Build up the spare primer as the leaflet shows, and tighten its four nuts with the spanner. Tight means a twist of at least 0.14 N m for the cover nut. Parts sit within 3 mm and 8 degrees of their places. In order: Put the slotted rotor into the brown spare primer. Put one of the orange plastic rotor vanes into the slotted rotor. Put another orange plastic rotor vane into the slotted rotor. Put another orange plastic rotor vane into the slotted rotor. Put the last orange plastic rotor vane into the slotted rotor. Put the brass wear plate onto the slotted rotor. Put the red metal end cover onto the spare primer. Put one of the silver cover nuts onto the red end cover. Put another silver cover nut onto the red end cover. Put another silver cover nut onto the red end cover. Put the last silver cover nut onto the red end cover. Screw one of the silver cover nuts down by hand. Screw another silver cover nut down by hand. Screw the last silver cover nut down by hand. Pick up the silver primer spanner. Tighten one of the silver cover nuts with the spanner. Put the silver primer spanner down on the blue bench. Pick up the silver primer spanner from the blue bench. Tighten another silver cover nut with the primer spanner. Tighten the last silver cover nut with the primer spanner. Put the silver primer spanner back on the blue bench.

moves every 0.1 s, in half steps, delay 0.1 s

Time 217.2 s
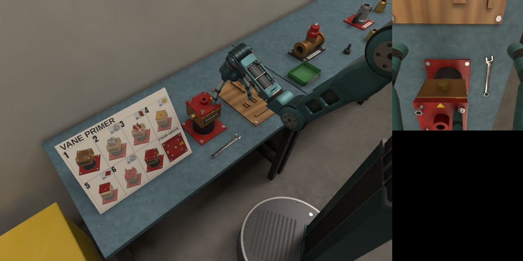C552 R530697457500600500516500401148t500416653i573542653m424544651e575657392

R536500512m504498502
R538500486m503498502
R527500462m502499501
R501500461m500500499
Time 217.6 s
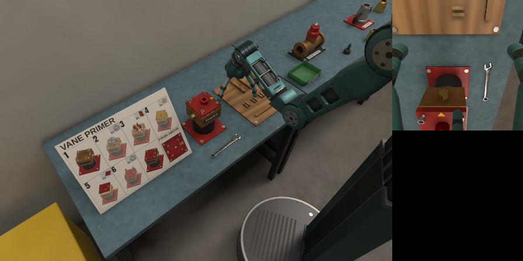C552 R538697457500600500516500401148t500416653i573542653m428542653e579659389

R475500473m499500499
R466500489
R469500503
R476500515
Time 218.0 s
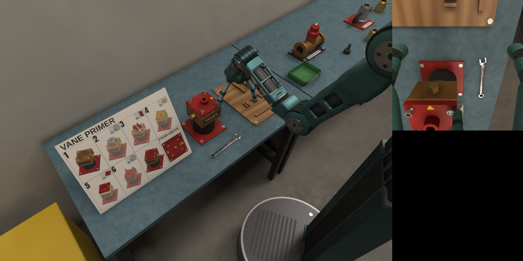C552 R533697452500600500516500401148t500416653i573542653m428542653e577659388

R483500523
R495500527
R508500529
R526500525m503498502
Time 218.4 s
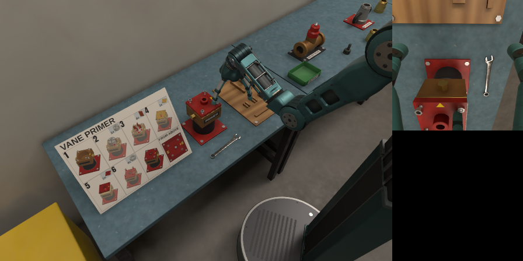C552 R530697457500600500516500401148t500416653i573542653m424544651e575657392

R537500514
R538500486m503498502
R529500462
R501500461m501500500
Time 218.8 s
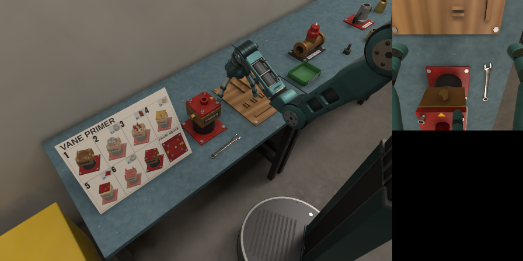C552 R538697457500600500516500401148t500416653i573542653m428542653e579659389

R475500473m499500499
R464500490
R467500504
R476500515
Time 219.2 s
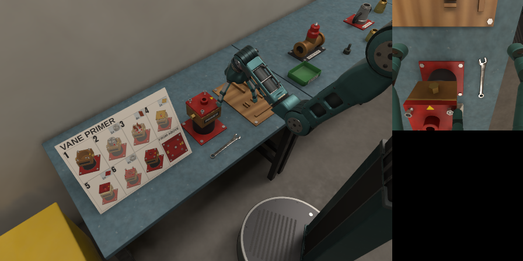C552 R533697452500600500516500401148t500416653i573542653m428542653e577659388

R483500523
R497500527
R510500528
R526500525m503498502
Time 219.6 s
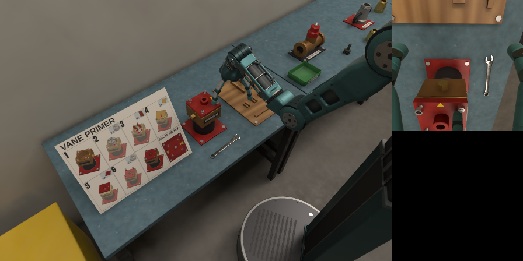C552 R531697457500600500516500401148t500416653i573542653m424544651e575657392

R537500514
R538500486m504498502
R527500462m502499501
R498500460
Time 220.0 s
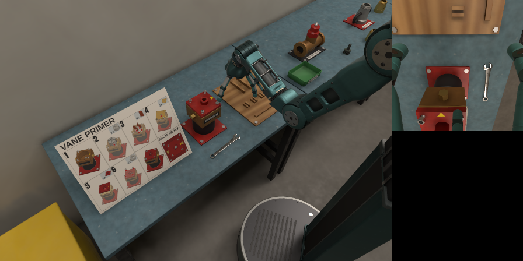C552 R538697457500600500516500401148t500416653i573542653m428542653e579659389

R473500472m499501499
R464500490
R470500505
R478500515
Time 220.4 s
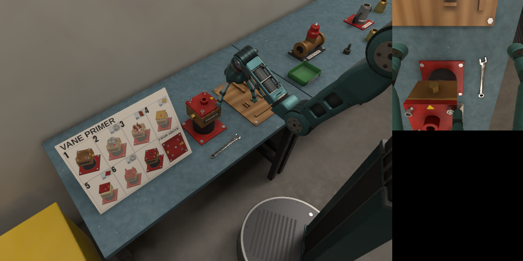C552 R533697452500600500516500401148t500416653i573542653m427542652e577659388

R484500521
R489500523m502499501
R494500525
R508500527
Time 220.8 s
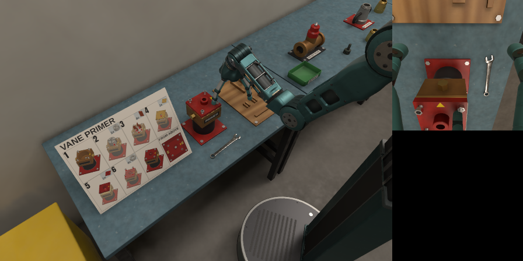C552 R530697456500600500516500401148t500416653i573542653m426543652e574657392

R524500525
R538500510
R543500490
R533500473
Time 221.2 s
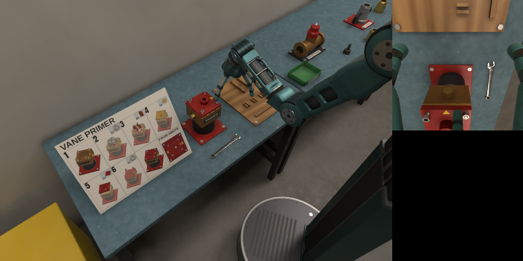C552 R535697460500600500516500401148t500416653i573542653m427542652e578658391

R514498463
R487500464
R467502474
R464500490
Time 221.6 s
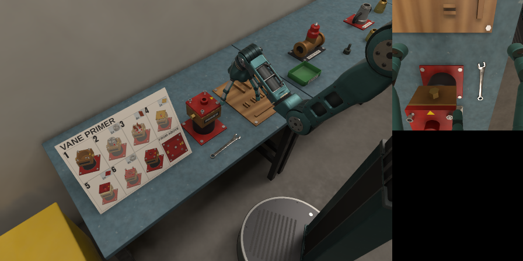C552 R535697452500600500516500401148t500416653i573542653m427542652e579660387

R472500504
R480500514
R486500520
R489500523
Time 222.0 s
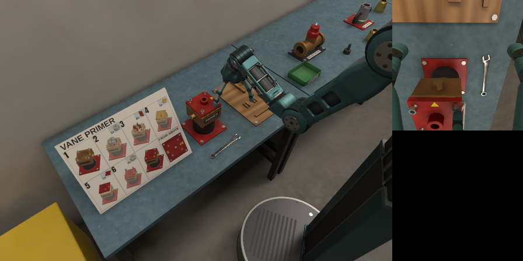C552 R531697454500600500516500401148t500416653i573542653m425543652e575658390

R494500525m502499501
R508500527
R524500525
R538500510
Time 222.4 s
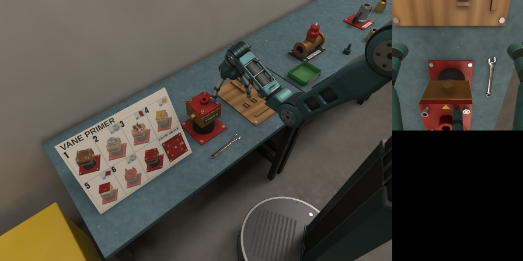C552 R531697459500600500516500401148t500416653i573542653m427542652e575656393

R543500490
R533500473
R517500464
R506500475
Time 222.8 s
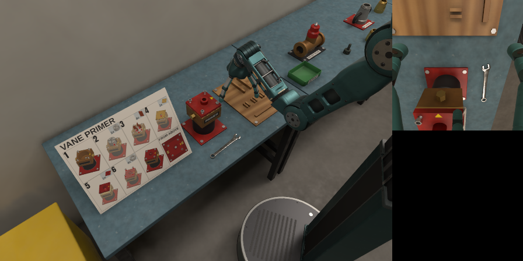C552 R538697457500600500516500401148t500416653i573542653m427542653e580659388

R501500491
hold
hold
R482500492
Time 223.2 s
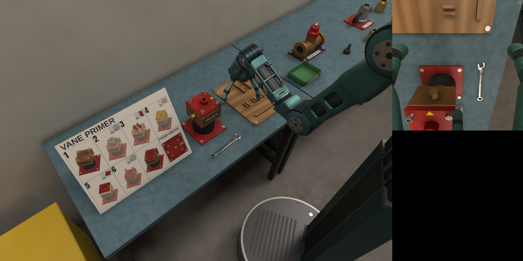C552 R539697454500600500516500401148t500416653i573542653m427542653e580660388

R465500481
R464498488
R471498502
R478500515
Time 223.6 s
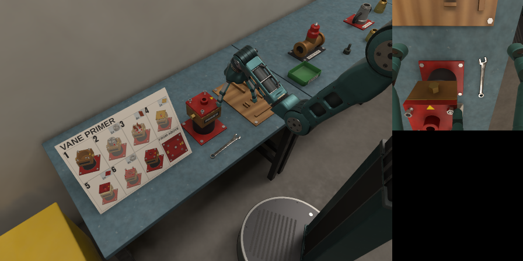C552 R533697452500600500516500401148t500416653i573542653m427542653e577659388

R484502521
R490500525
R496500525
R510500526
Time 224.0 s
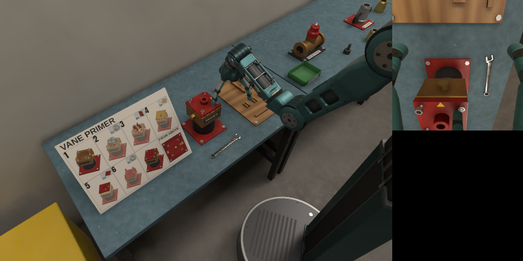C552 R530697456500600500516500401148t500416653i573542653m426543652e574657392

R524500525
R536500510
R541500491
R533500473
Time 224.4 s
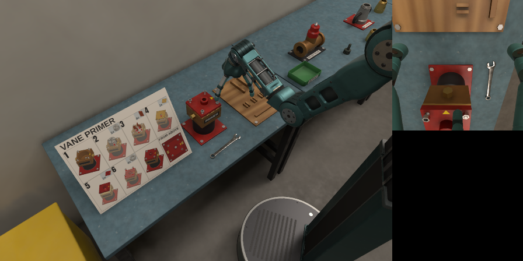C552 R535697460500600500516500401148t500416653i573542653m427542652e578658391

R516498462
R489500464
R467500474
R464500490
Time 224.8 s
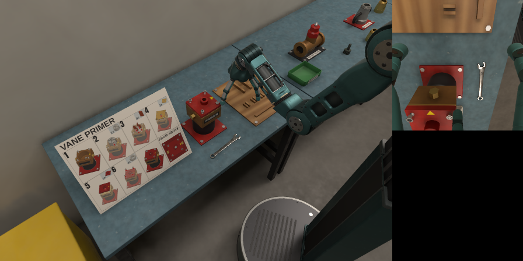C552 R537697453500600500516500401148t500416653i573542653m427542653e579660387

R470500505
R478500515
R486500520
R491500522
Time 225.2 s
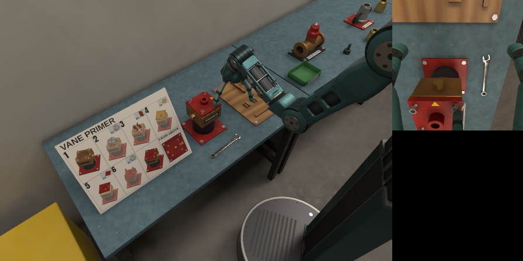C552 R530697454500600500516500401148t500416653i573542653m426543652e575658390

R496500525
R508500527m502499501
R522500526
R536500510
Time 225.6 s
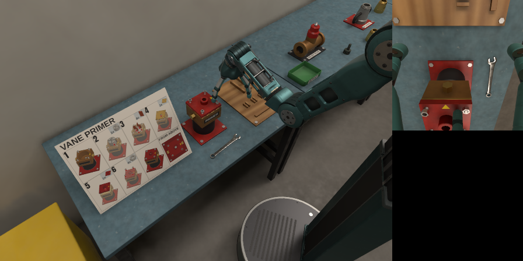C552 R531697459500600500516500401148t500416653i573542653m427542653e575656393

R543500490
R534500470
R516500462
R488500466m499500500
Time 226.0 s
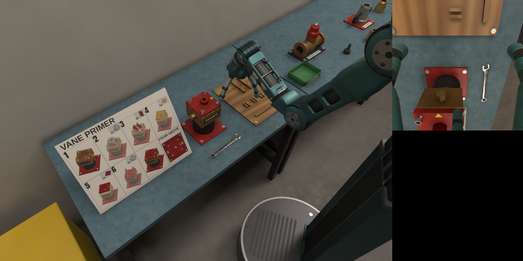C552 R538697456500600500516500401148t500416653i573542653m428542653e580660388

R468500476
R464500490
R471500502
R478500515
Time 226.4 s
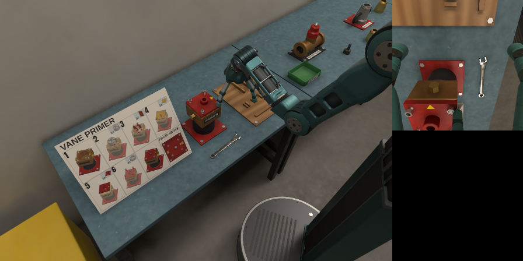C552 R533697452500600500516500401148t500416653i573542653m426542653e577659388

R486500520
R491500522m502499500
R496500525
R508500527m503499500
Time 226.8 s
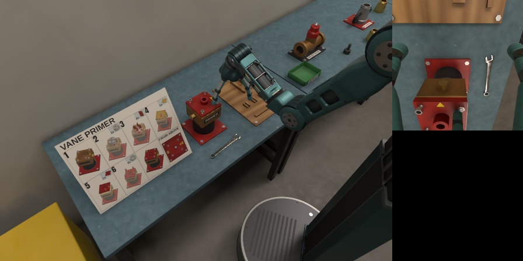C552 R530697456500600500516500401148t500416653i573542653m426543652e574657392

R522500526
R536500510m499500500
R543500490
R535500472
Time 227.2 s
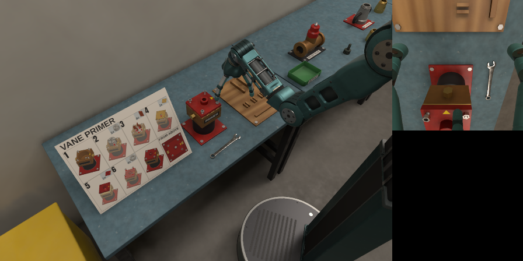C552 R535697460500600500516500401148t500416653i573542653m427542652e578658391

R517500464
R506500475
R501500491
hold
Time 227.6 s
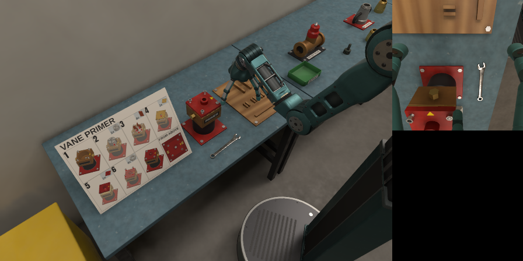C552 R539697454500600500516500401148t500416653i573542653m427542652e580660387

hold
hold
R483500489
R465500481
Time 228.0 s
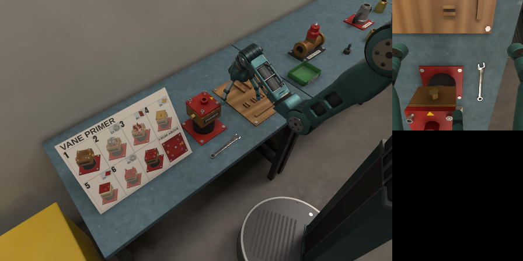C552 R539697454500600500516500401148t500416653i573542653m427542652e580660387

R462500489
R469500503
R480500514
R486500520
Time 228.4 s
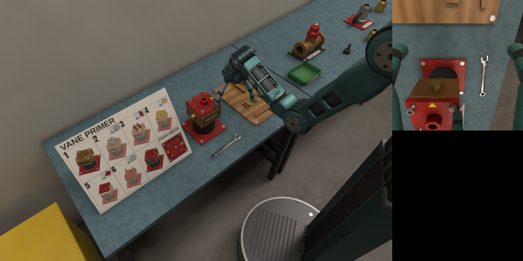C552 R531697453500600500516500401148t500416653i573542653m426543652e576658389

R492498524m502499501
R496500525
R508500527
R522500524
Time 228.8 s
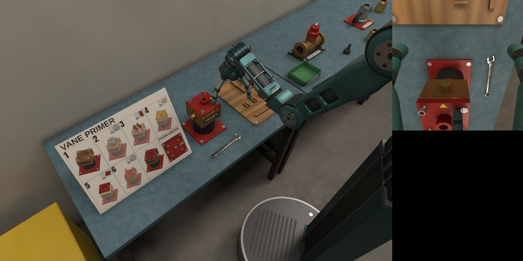C552 R530697458500600500516500401148t500416653i573542653m427542652e574656393

R536500510
R543500490
R535500472
R516500462
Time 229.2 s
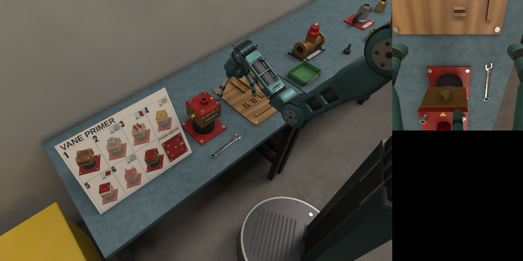C552 R538697458500600500516500401148t500416653i573542653m427542653e579659390

R487500464
R467500474
R464500490
R472500504
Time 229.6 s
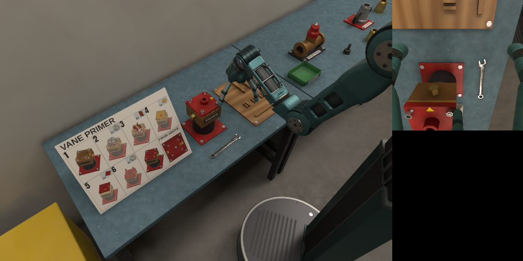C552 R534697452500600500516500401148t500416653i573542653m427542653e578659387

R480500516
R486500520
R489500523
R494500525
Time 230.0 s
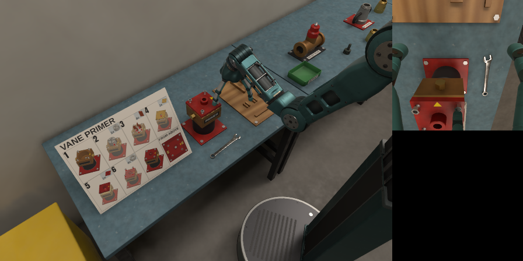C552 R530697455500600500516500401148t500416653i573542653m425543652e575657391

R508500527
R524500525
R538500510
R543500490
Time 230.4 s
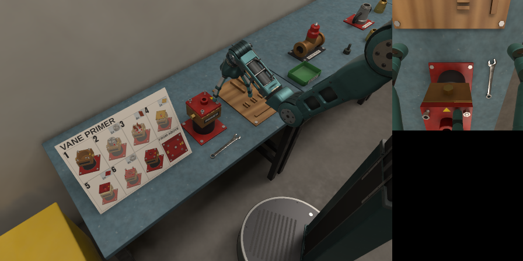C552 R533697460500600500516500401148t500416653i573542653m427542653e576657393

R532500471
R514500463
R488500466
R468500476
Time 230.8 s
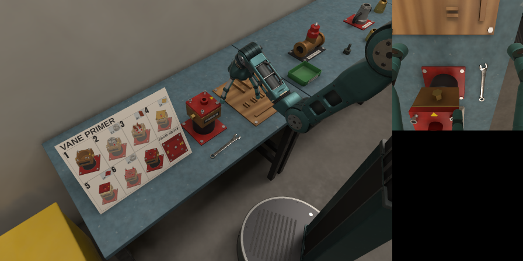C552 R538697454500600500516500401148t500416653i573542653m427542653e580660387

R464500490
R471500502
R478498515m499500500
R484500521
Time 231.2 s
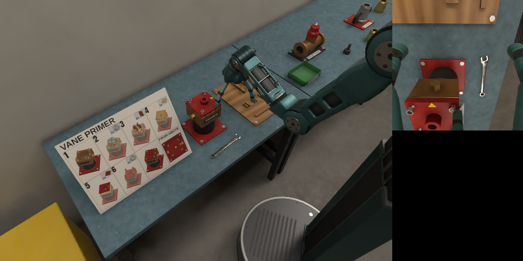C552 R531697453500600500516500401148t500416653i573542653m426543652e576658389

R490500525
R496502525
R510500526m502499501
R524500525m501499500
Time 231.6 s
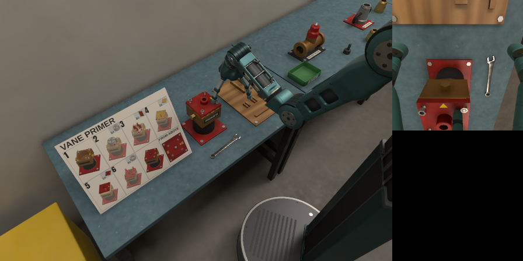C552 R530697459500600500516500401148t500416653i573542653m426543653e574657393

R536500510
R541500491
R532500471
R516500462
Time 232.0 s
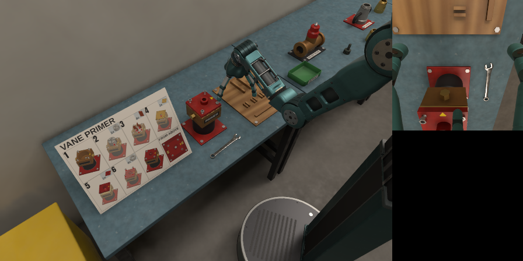C552 R538697458500600500516500401148t500416653i573542653m427542653e579659390

R489500464
R467500474
R464500490
R470500505
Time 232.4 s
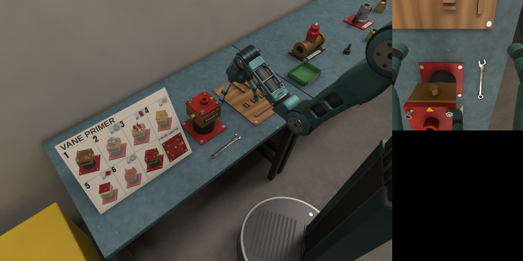C552 R534697452500600500516500401148t500416653i573542653m427542652e578659387

R480500516
R486500520
R491500522
R496500525m502499501
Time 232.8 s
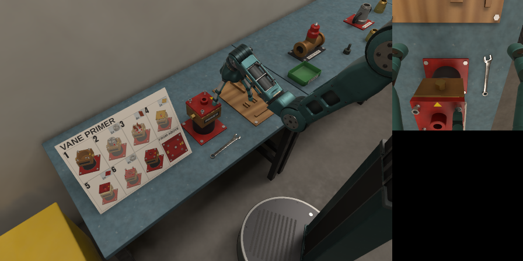C552 R530697455500600500516500401148t500416653i573542653m426543652e575657391

R508500527
R522500526
R536500510
R543498490
